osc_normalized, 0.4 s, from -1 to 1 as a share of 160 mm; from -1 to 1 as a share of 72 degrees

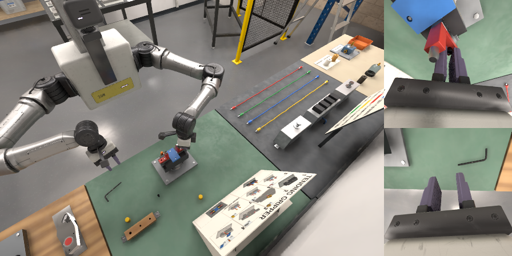R 440 -168 180, 32 5 -94, 16 -99 0, 28. L 525 139 131, -1 0 -100, -74 67 1, 8. Base. Camera 893 -89 868, -47 34 -81, 59 81 0

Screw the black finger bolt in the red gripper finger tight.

[0.000, 0.000, 0.000, 0.000, 0.000, 0.000, 0.39, 0.022, -0.046, 0.000, -0.001, -0.005, -0.549, 0.50, 0.000, 0.000, 0.000]
